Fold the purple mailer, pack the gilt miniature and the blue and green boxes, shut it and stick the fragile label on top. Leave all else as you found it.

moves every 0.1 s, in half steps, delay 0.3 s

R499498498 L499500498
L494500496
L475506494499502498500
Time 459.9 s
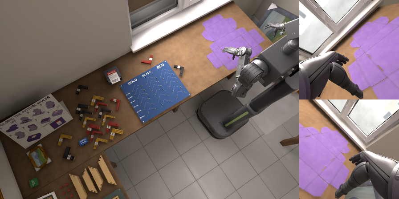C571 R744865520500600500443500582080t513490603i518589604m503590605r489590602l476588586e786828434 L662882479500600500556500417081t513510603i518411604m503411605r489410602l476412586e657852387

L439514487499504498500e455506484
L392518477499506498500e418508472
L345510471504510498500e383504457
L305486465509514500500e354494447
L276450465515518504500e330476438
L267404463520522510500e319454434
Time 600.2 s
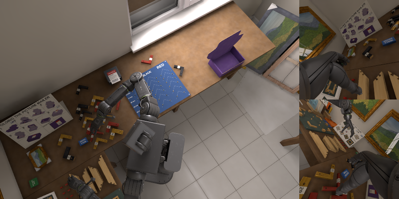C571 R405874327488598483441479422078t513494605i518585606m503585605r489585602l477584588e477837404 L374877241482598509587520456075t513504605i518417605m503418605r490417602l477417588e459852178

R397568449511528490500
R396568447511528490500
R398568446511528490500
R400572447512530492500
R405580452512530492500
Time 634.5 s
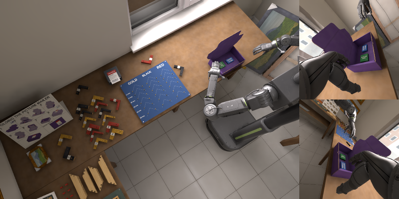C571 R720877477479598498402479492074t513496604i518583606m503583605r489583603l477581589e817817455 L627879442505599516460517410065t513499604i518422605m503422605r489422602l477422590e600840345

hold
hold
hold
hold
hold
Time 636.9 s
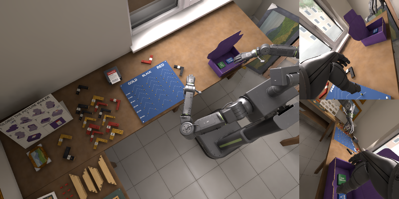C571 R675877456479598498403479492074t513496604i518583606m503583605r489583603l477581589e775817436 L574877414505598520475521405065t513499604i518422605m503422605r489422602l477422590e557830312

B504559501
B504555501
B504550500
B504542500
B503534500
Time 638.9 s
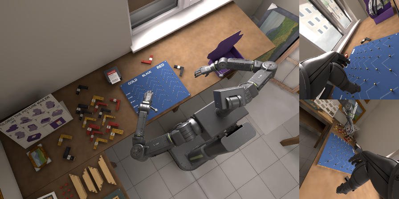C571 R595877428479598498403479488074t513496604i518583606m503583605r489583603l477581589e695817410 L495877383504598520478521405065t513499604i518422605m503422605r489422602l477422590e481830279

B526562512
B526564512
B527565512
B527566512
B527566512
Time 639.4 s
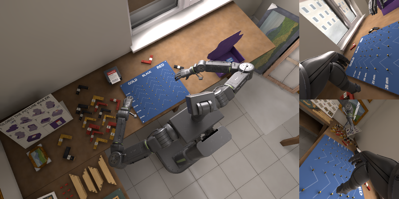C571 R555877422480598497403479484074t513496604i518583606m503583605r489583603l477581589e657817408 L458877372504598520482521404065t513499604i518422605m503422605r489422602l477422590e449830269

B527565511
B526563511
B525560511
B524557510
B522554509
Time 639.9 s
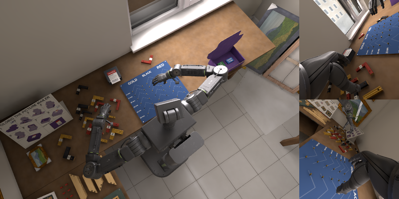C571 R512877413480598496404480480074t513496604i518583606m503583605r489583603l477581589e615817403 L417877359503598521487521403065t513499604i518422605m503422605r489422602l477422590e413829255

B520551509
B519546509
B517540507
B515534506
R505500502 B512529505
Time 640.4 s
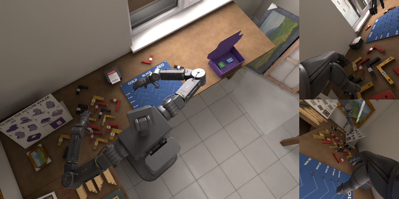C571 R476877404480598495405480476074t513496604i518583606m503583605r489583603l477581589e579817398 L383877346502598521490521403065t513499604i518422605m503422605r489422602l477422590e382829242

B509522504
B507516503
B504509502
hold
hold
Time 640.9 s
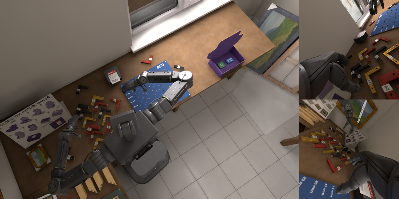C571 R457877398480598495405480474074t513496604i518583606m503583605r489583603l477581589e558817394 L365877339502598521492521403065t513499604i518422605m503422605r489422602l477422590e365829234

hold
Li500499500m500502500
Lt500503500i499496500m500516496r500509500l500502501
Lt500507500i497492500m501532483r501531490l502521502
Lt500510499i496491499m501534467r502542470l505542488
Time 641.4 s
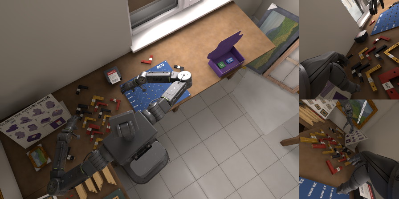C571 R456877398480598495406479474074t513496604i518583606m503583605r489583603l477581589e555817394 L365877338502598521492521402065t513499604i518422605m503422605r489422602l477422590e363829233

Lt500508499m501523467r502531458l505541468
Li498498499r502513467l504521459
Ll500503475
Lm501501495l499498491
Lm501500496r500500497l500499496
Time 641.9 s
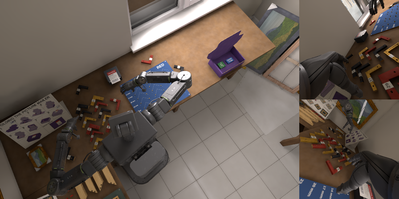C571 R456877398480598495406479474074t513496604i518583606m503583605r489583603l477581589e555817394 L364877338502598521492521403061t512510603i514412604m504462570r491466566l483468569e363829233

L479508479496500495500
L449520453491498491500
L420530429487498486500
L406536418485496483500
L400536414484496481500
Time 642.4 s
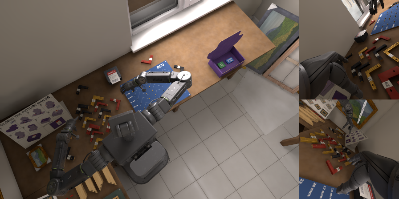C571 R456877398480598495406479474074t513496604i518583606m503583605r489583603l477581589e555817394 L363878337503598520493520402060t512511603i513413605m506463563r492466555l482467550e363829233

L402536413484496481500
L402536413485494483500
L404534412487492486500t500499500i500502500
L406534412489488490500t500494501i500506499
L405532410493484494500t500491499i500512491
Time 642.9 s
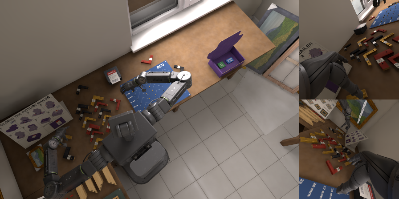C571 R456877398480598495406479474074t513496604i518583606m503583605r489583603l477581589e555817394 L344885320515598509497510401060t512511603i513413605m506463563r492466555l482467550e362822229

L405530410496478500500t500488494i500510489
L404530408498472505500t500487488i500509488
L406528407501468511500t500489488i500509493
L406526407502462514500t501489492i500504496
L409524408504460518500t500497497i500502499
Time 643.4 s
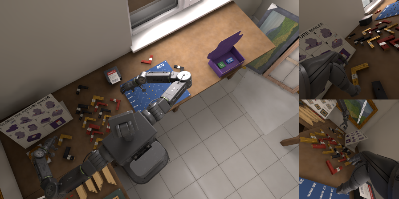C571 R455877398480598495406479474074t513496604i518583606m503583605r489583603l477581589e555817394 L324892302520598506508505400040t513498601i513428596m506463563r492466555l482467550e363823228

L409522410506458522500t500497499i500502500
L416530415506458522500m500500499
L422542422506458522500t500500499i500501500e514536502
L433562432506458522500t500499500i500501500e517554512
L445584444506458522500t500495500i501505499m500500499r500500499l500500499
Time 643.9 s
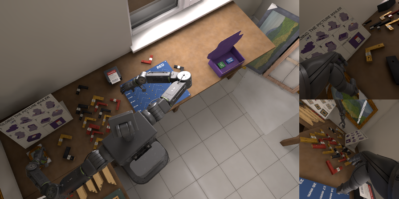C571 R455877398480598495406479474074t513496604i518583606m503583605r489583603l477581589e555817394 L304897285507599513533510406026t513487591i513435591m506463563r492466555l482467550e365824226

L464576461504466518500t500498500i500501500m499500500r500500501l500501500
L482550480t500501500i500499500r500500501
Lt500501500
hold
hold
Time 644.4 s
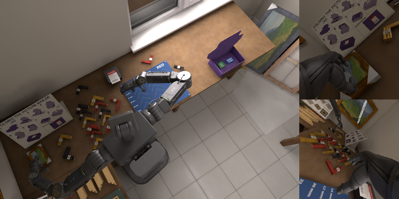C571 R455877398480598495406479474074t513496604i518583606m503583605r489583603l477581589e555817394 L291910273490598518554520419021t513484590i514438591m505463562r492466555l482467550e368836229

hold
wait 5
L505500496
L506502493500498500500
L508504489
L510504489
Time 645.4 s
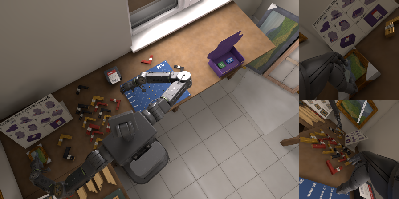C571 R455877398480598495406479474074t513496604i518583606m503583605r489583603l477581589e555817394 L290912272488598517556521420023t513485590i514436591m505463562r492466556l482468550e369838230

L509504487500498500500
L509504487
L509504487501498502500
L508504489501498502500
L508506489
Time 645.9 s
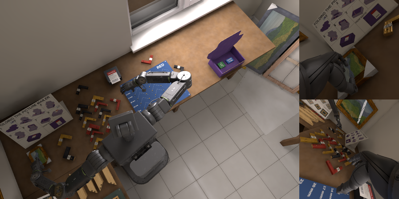C571 R455877398480598495406479474074t513496604i518583606m503583605r489583603l477581589e555817394 L292913271488598517557521420023t513485590i514436591m505463562r492466556l482468550e370838228

L507508490500498500500
L506510493
L505512496
L504512498
L504514498
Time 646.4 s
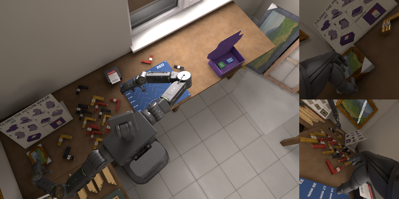C571 R455877398480598495406479474074t513496604i518583606m503583605r489583603l477581589e555817394 L293914268487598517558521421023t513485590i514436591m505463562r492466556l482468550e372839227

L502512499
L502512499
L502512499
L502512499
L502512499
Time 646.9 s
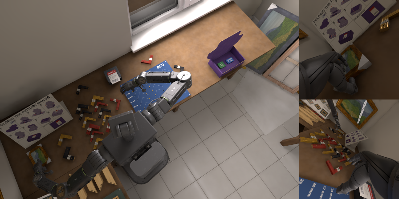C571 R455877398480598495406479474074t513496604i518583606m503583605r489583603l477581589e555817394 L293917268488598517558521421023t513485590i514436591m505463562r492466556l482468550e372841228

L502510499
L502498499
Li500500502
hold
hold
